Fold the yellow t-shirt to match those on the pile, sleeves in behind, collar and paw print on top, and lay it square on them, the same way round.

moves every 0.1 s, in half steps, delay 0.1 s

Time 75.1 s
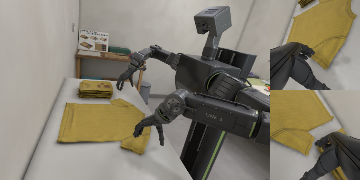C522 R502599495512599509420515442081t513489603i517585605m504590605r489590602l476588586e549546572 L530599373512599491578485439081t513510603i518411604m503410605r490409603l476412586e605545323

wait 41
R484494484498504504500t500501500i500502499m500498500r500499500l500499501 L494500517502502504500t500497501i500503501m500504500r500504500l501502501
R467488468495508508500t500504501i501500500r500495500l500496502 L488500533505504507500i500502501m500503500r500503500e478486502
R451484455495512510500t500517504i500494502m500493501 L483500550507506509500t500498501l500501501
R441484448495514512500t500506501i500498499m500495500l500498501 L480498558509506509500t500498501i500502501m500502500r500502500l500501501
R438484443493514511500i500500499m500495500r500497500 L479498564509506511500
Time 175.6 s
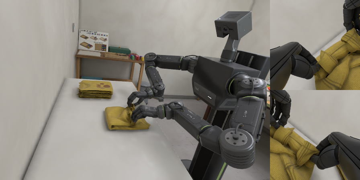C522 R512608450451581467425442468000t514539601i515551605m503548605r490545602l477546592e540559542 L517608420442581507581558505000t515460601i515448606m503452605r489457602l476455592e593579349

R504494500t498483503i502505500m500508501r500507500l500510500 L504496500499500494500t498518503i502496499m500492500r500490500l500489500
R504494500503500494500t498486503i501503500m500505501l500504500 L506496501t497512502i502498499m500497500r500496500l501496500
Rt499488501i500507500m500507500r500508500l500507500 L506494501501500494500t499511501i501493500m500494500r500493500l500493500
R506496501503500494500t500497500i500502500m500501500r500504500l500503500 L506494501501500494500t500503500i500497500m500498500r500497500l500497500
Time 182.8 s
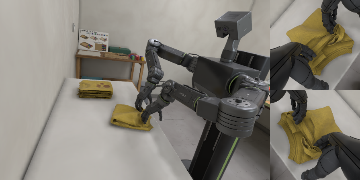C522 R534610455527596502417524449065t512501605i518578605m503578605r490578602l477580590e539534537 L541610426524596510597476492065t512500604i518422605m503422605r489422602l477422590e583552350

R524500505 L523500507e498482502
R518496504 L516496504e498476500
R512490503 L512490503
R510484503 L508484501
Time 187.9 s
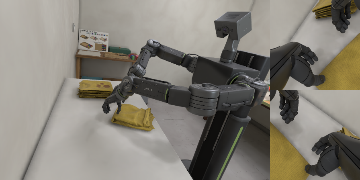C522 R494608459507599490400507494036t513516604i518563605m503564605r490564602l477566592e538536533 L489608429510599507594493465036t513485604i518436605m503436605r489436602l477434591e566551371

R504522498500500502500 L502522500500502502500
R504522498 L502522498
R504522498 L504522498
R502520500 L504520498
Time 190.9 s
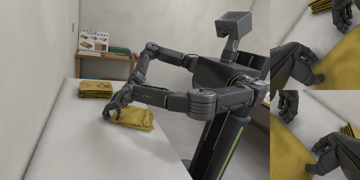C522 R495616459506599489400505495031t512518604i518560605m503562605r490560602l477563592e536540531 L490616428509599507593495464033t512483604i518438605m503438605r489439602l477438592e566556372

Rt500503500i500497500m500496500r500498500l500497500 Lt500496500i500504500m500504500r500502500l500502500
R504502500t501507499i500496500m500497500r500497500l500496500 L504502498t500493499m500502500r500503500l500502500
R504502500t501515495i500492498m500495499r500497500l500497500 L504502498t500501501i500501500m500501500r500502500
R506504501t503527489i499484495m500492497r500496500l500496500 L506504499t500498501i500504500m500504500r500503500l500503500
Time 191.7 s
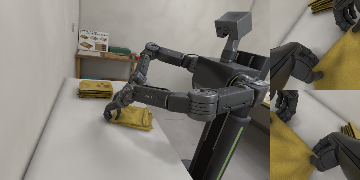C522 R496617459505599489400505495002t514538600i517551604m503553604r490551602l477553592e536541532 L491616428508599507593495464018t513476604i518445605m503444605r489447602l477445592e567556371

R508504501t502517492i500485495r500497500l500497500 L508504497t502475490i499513495m500507497r500503500l500503500
R508504501t502518491i499485494m501492498r500497500l500497500 L508504497t503471486i499516494m500509496
R508504501i499484494r500497500 Lt503477488i500513495r500502500l500502500
Rt502518490m501492497l500498500 L504504498t502480490i500514495r500502500
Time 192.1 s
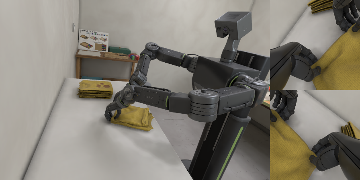C522 R497617459505599489400505495001t514538600i518551605m504552604r490548603l476549592e536541532 L492616428508599507593495464003t514464601i517448604m503448604r489449602l477448592e567556370

Rt502519490i499483494m500492497r500498499
Rm500491497r500498499l500498500 Li499516494m501507498r500503500l500502500
Ri498483493 Lt502481490
Rt502520489i498482493m500491497r500497500 Ll500502500
Lt502480490i499517494m500507498r500502499
Rl500499500 Lr500502499
Rm500491496 Lt502479489m500508497l500501500
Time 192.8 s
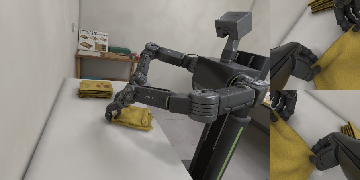C522 R497617459505599489400505495001t515537601i520550606m503551605r489546603l476546592e537541532 L492616427508599507593495464002t515463601i519448605m504449605r489452602l477451592e567556370

Rt501521488i497482492 Li498518493r500503500l500502500
Rm501491496r500498499 Lm500508497
R502502498 L504502500
R504490498500500502500 L504492500502500500500t501478488
R504478498 L504480498502500502500i497518493
R504464500500500504500 L504468498504502504500m501508497
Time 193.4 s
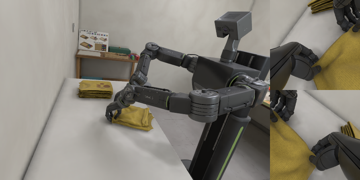C522 R497616459505599489400504495001t515537601i519550605m504550605r489545602l476546592e537540532 L492616427508599508593495464002t515463601i519448605m503450605r489453603l477453592e568556369

R504456500501500506500t502522488l501499500 L504458498503502506500i497519492r501502499
R506450501501500508500 L506452501503500506500t502478488l500501500
R506448501501498510500 L508450499505498509500m500508496r500502499
R506448501499498512500i498481492m500490496 L510448499505498511500
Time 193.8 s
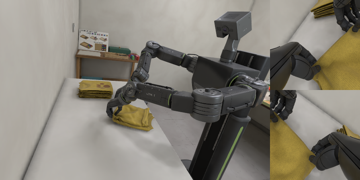C522 R498609459501599490400501495000t515537601i519550606m504551605r489544602l477545592e538537534 L492609427505599510593499464000t515462601i513448605m504451605r490455602l477454592e569553366

R506446501498496516500r500499500e509474511 L512446499506498515500
R508446501498496518500 L514444499506496517500
R510444501498494520500 L516444500506494517500
R510444501498494520500t502523488r500499500l500499500 L516442498506492519500e519478474
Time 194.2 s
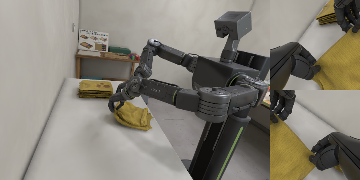C522 R498601459493599489401492493000t515537601i519550606m503550605r489544602l477545592e539533536 L494601427496599513594508466000t515462601i513448605m503451605r489455602l477454592e572550362

R508442501498494520500 L516442498506492519500e521482472
R508442501500492520500i498480492 L516440498508492521500e519482476
R506438501500492520500 L514440499506494521500
R504438500498492520500t502523487i498479491m501490495r500499500 L512438499506492521500
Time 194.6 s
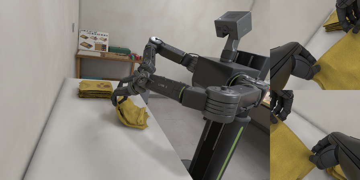C522 R499592459483598488402482489000t514538602i517550606m503550605r489543602l477544592e541530539 L495592427485598516594519470000t515461601i513448605m503451605r489455602l477454592e575547358

R502438500498492522500m501489496l500499500 L512438499506492519500
R500438500496490522500e516480518 L512438499506490519500
R500438500496490522500m500489495 L512438499506490521500
R498436502496488520500t501524486r500499500 L512436499506488521500
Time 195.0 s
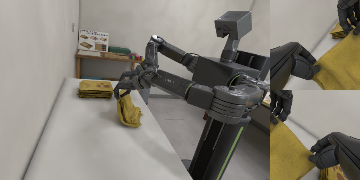C522 R498583459473595485406470485000t516537602i521549606m504549606r489542602l477543592e544527542 L496583427475595518592529475000t515461601i513448605m503451605r489455602l477454592e577546355

R498436502496488520500i495480491 L510436499506488521500
R496438502496488520500 L510436501506488521500e507488495
R494438501496488520500 L508438499504488519500e507484495
R492438501496488520500 L508440501504488519500
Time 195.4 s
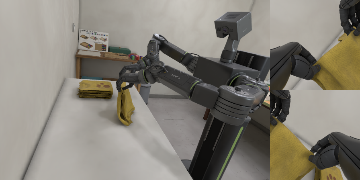C522 R497573459464591481410461480000t515537602i520550606m503549606r489541602l477543592e546525546 L497573427463591518590540482000t515461601i513448605m503451605r489455602l477454592e579544353

R492438501496488520500i497479491 L506440501502488518500
R492440501496488518500 L504442500502488518500
R492442499496488518500e514490516 L504442500502488516500
R488444499494488515500e514490518 L502444498502488516500
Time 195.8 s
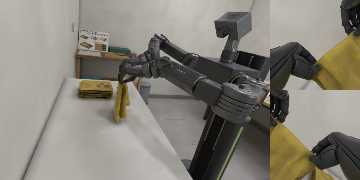C522 R495564459457587477416452475000t514537602i517550606m503549605r489541602l477543592e549524549 L497564427454587517587548488000t515461601i513448605m503451605r489455602l477454592e579542353

R488444499494488515500l500499500 L500444498500488516500
R486448499495490514500 L500446498500488516500
R484448498495490514500 L498448500501488514500
R482450496495490514500t503524486 L496450498501488514500
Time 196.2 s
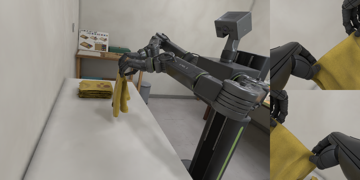C522 R493556459452583472421445472000t514537602i517550606m503548605r489541602l477542592e551523551 L497556427446583514583555494000t515461601i513448605m503451605r489455602l477454592e579540354

R482452496495488514500 L496452498501490512500
R482454496495488512500 L494454497501490512500e495480510
R482454496495490512500 L494456497501490512500
R482456496495490510500 L494456497501490512500
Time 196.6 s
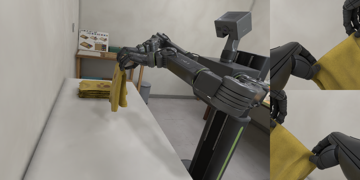C522 R489548458449579467427440469000t514537602i517550606m503548605r489541602l477542592e552523552 L495549426440579511580560498000t515461601i513448605m503451605r489455602l477454592e578538355

R484458498495490510500 L496460500501490510500
R488470499e504492500 L498470498501492508500
R494482499 Li503520492
hold
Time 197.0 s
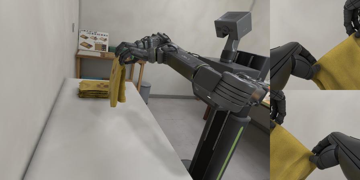C522 R487543458447577463430436467000t514538602i517550606m503548605r489541602l477542592e552522553 L494544426436577509577564502000t515461601i513448605m503451605r489455602l477454592e577536357

R502496498500500502500
L502498500
hold
hold
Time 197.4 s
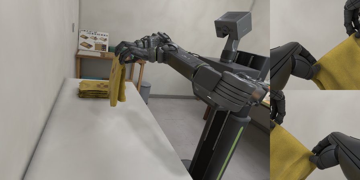C522 R487543458447576463431436467000t514538602i517550606m503548605r489541602l477542592e552521553 L494543426436576509577564503000t515461601i513448605m503451605r489455602l477454592e577536357

hold
hold
hold
hold
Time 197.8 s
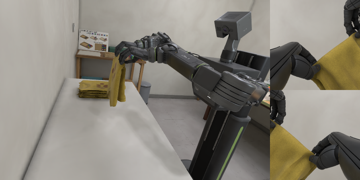C522 R487543458447576463431436467000t514538602i517550606m503548605r489541602l477542592e552521553 L494543426436576509577564503000t515461601i513448605m503451605r489455602l477454592e577536357

hold
hold
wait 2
B500498500
B502491500
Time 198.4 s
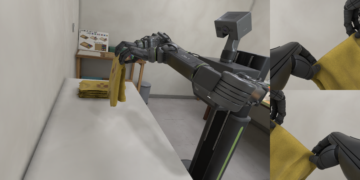C522 R487543458447576463431436467000t514538602i517550606m503548605r489541602l477542592e552521553 L494543426436576509577564503000t515461601i513448605m503451605r489455602l477454592e577536357

L502498500 B505480500
B507468500
B509458500
B511449499
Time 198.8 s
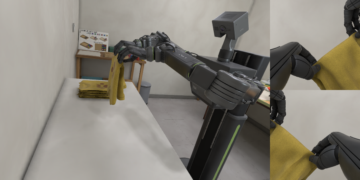C522 R483543465447576463431436467000t514538602i517550606m503548605r489541602l477542592e547522564 L490543434436576509577564503000t515461601i513448605m503451605r489455602l477454592e572536368

B513441499
B514437499
B515435500
B515435500
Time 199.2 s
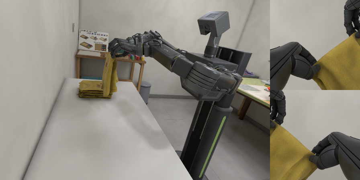C522 R471543489447576463431436467000t514538602i517550606m503548605r489541602l477542592e536521588 L479543458436576509577564502000t515461601i513448605m503451605r489455602l477454592e560536392

B514437500
B513443499
B511450499
B509459500
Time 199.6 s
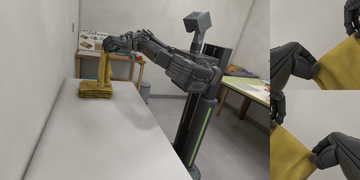C522 R459543514447576463431436467000t514538602i517550606m503548605r489541602l477542592e525521610 L467543482436576509577564502000t515461601i513448605m503451605r489455602l477454592e549536414

B507469500
B504481500
B502492500
hold
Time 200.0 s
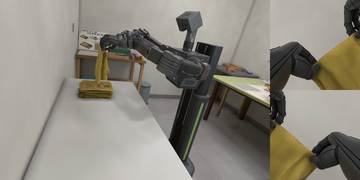C522 R454543524447576463431436467000t514538602i517550606m503548605r489541602l477542592e521521618 L462543493436576509577564502000t515461601i513448605m503451605r489455602l477454592e545536422

hold
hold
hold
hold
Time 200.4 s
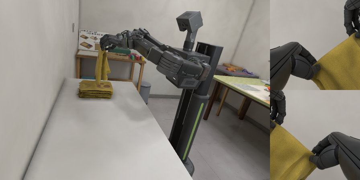C522 R455543523447576463431436467000t514538602i517550606m503548605r489541602l477542592e521521618 L462543491436576509577564502000t515461601i513448605m503451605r489455602l477454592e545536422

hold
hold
hold
hold
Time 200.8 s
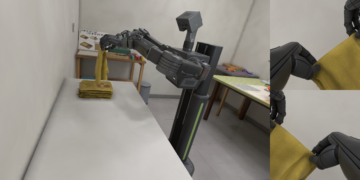C522 R455543523447576463431436467000t514538602i517550606m503548605r489541602l477542592e521521618 L462543492436576509577564502000t515461601i513448605m503451605r489455602l477454592e545536422

hold
hold
hold
hold
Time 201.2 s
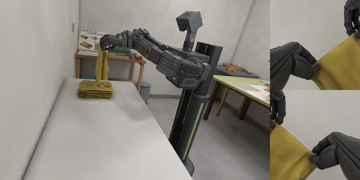C522 R455543523447576463431436467000t514538602i517550606m503548605r489541602l477542592e521521618 L462543492436576509577564502000t515461601i513448605m503451605r489455602l477454592e545536422

hold
hold
hold
hold
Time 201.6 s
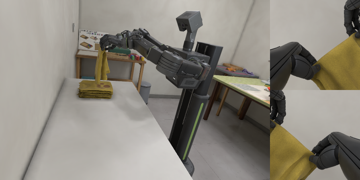C522 R455543523447576463431436467000t514538602i517550606m503548605r489541602l477542592e521521618 L462543492436576509577564502000t515461601i513448605m503451605r489455602l477454592e545536422

hold
hold
hold
hold
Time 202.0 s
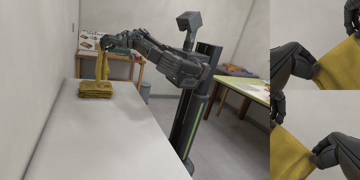C522 R455543523447576463431436467000t514538602i517550606m503548605r489541602l477542592e521521618 L462543492436576509577564502000t515461601i513448605m503451605r489455602l477454592e545536422

hold
hold
hold
hold
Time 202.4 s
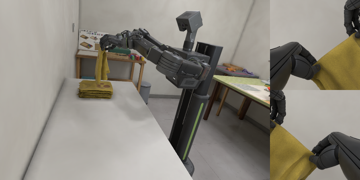C522 R455543523447576463431436467000t514538602i517550606m503548605r489541602l477542592e521521618 L462543492436576509577564502000t515461601i513448605m503451605r489455602l477454592e545536422

hold
R492498495 L492498495
R481498490 L481498488
R471498485 L471498485
R466498482 L466498482500500502500
R462498480500500502500 L462498480
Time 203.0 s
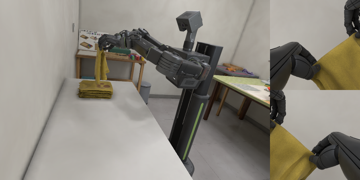C522 R451543522447576463431436467000t514538602i517550606m503548605r489541602l477542592e519521616 L458543490436576509577564502000t515461601i513448605m503451605r489455602l477454592e544537423

R462498482 L462498480
R460498482 L460498480500500502500
R458498481498500502500 L460498480
R458498481498500504500e479500466 L458498479500500504500e491500511
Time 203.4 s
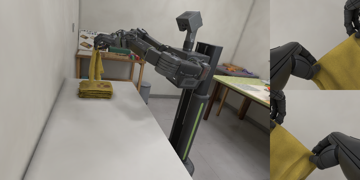C522 R444543519447576463431435467000t514538602i517550606m503548605r489541602l477542592e516522611 L452543487435576509576565502000t515461601i513448605m503451605r489455602l477454592e543538424

R456498481 L456498479
R456498481 L454498481
R454498483 L454498481
R454498483500500504500 L454498481500500504500
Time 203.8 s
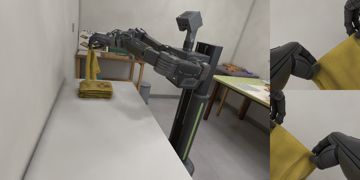C522 R437543516446575462432434468000t514538602i517550606m503548605r489541602l477542592e513521606 L444543484435575509576566502000t515461601i513448605m503451605r489455602l477454592e542538426

R452498483 L452498481
R452498483498500504500 L452498483
R449500485498500504500 L449500485502500504500
R445504486498500504500 L447502484501500506500
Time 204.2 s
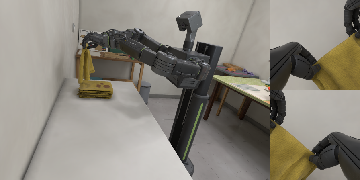C522 R429543513445574462433433468000t514538602i517550606m503548605r489541602l477542592e510523601 L436543482434574509575567502000t515461601i513448605m503451605r489455602l477454592e540538428

R443506486497500506500 L443506484
R443512486497500506500e479520452 L443512484499498506500e476510534
R443514486497500506500 L443514486499498506500e478508538
R447516486497500506500 L449516487499498508500
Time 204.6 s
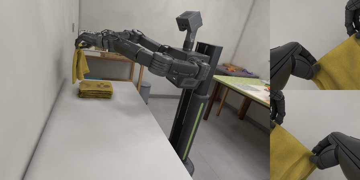C522 R420545511443572461434431468000t514538602i517550606m503548605r489541602l477542592e507525594 L427545479432573509573568502000t515461601i513448605m503451605r489455602l477454592e536540433

R453518489497500506500 L453516487
R461520492 L461520490
R469522493 L469522491500500504500
R476524495 L477526493
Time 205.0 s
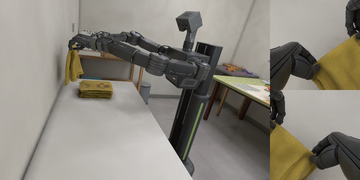C522 R412548509442571460436430469000t514538602i517550606m503548605r489541602l477542592e505529589 L420548478430571509571570502000t515460601i513448605m503451605r489455602l477454592e534542438

R483528494 L483528494
R486534497 L486532497
R488538497 L488538497
R492542497 L492542497
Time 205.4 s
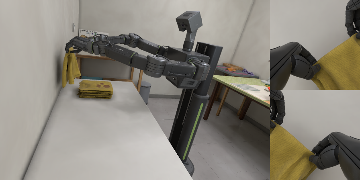C522 R409553508442571460436430469000t514538602i517550606m503548605r489541602l477542592e503534587 L417553477429570508571571502000t515460601i513448605m503451605r489455602l477454592e532545440

R494544497 L494546497
R498546498 L496546498
R498544500 L500544500
R500532500 L502532500
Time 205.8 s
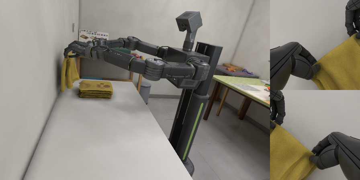C522 R408560508442571460436430469000t514538602i517550606m503548605r489541602l477542592e502540586 L416560477429570508571571502000t515460601i513448605m503451605r489455602l477454592e532550441

hold
R504506500
hold
hold
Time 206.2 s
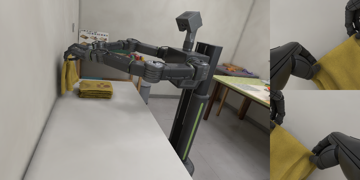C522 R408563508442571460436430469000t514538602i517550606m503548605r489541602l477542592e502542586 L416562477429570508571571502000t515460601i513448605m503451605r489455602l477454592e532552441

hold
R502498500
hold
L504498498
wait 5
R514498503500500502500 L514498501
R525496507498502504500 L526496505502500502500
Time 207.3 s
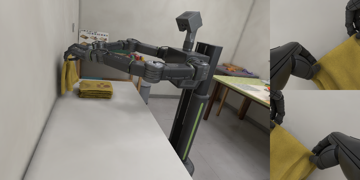C522 R408563508442571460436430469000t514538602i517550606m503548605r489541602l477542592e502543586 L416563476429570508571571502000t515460601i513448605m503451605r489455602l477454592e532552441

R535496510497502506500e505512531 L535496508502500504500e510508477
R539494510497502506500 L539496508501500506500
R541494510497500506500 L541496510499500506500
R543496511497500506500 L543496509499500506500
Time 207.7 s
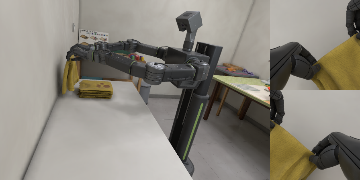C522 R413562509439569460438428471000t514538602i517550606m503548605r489541602l477542592e503544592 L420562478428569509569572502000t515460601i513448605m503451605r489455602l477454592e534554436

R543498513497500506500 L543496511499500506500
R545498511497500506500 L543498509501500506500
R545498511497500506500 L545498511501500506500
R545498511497500506500 L545498509501500508500m501508496
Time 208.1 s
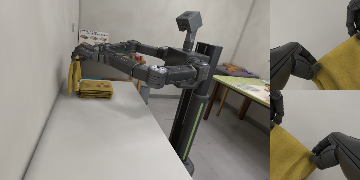C522 R419562511437566459440425472000t514538602i517550606m503548605r489541602l477542592e504547598 L426562479426567508567574502000t515460601i513448605m503451605r489455602l477454592e537557432

R545498511497500508500 L545500511
R545500511 L545502509499500506500
R545506511497500506500 L545506511499500506500e516516482
R545510511495498506500 L545510509499500508500e516518482
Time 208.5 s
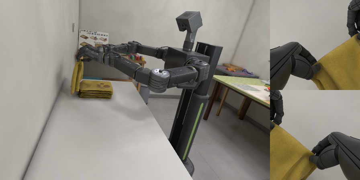C522 R425562513435564458442423473000t514538602i517550606m503548605r489541602l477542592e506549603 L433562481424564509564577502000t515460601i513448605m504451605r489455602l477454592e540560428

R545516511495498506500 L545516511
R545522511497500508500 L545522511499500506500
R545526511497500506500e513526526 L545526511501500506500
R543530511497500506500e512524521 L545528511501500508500
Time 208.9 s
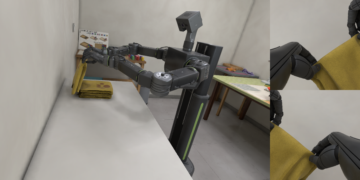C522 R432564514433561457445421474000t514538602i517550606m503548605r489541602l477542592e508554607 L439565482421561508562579502000t515460601i513448605m504451605r489455602l477454592e543563425

R543532511497500506500 L545532509
R543534511497500506500 L543534509499500506500
R543534511497500506500 L543534509499500506500
R543532511497500506500 L543534509499500506500
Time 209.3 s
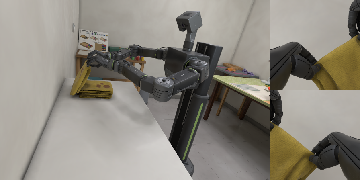C522 R437569515432558456447419475000t514538602i517550606m503548605r489541602l477542592e510556610 L445569484420559508559581502000t515460601i513448605m504451605r489455602l477454592e545567424

R543532509 L543532511
R543532509498500504500 L541530510500500504500
R541532510498500504500 L541532510500500504500
R539532508 L539532508500500504500e517522494
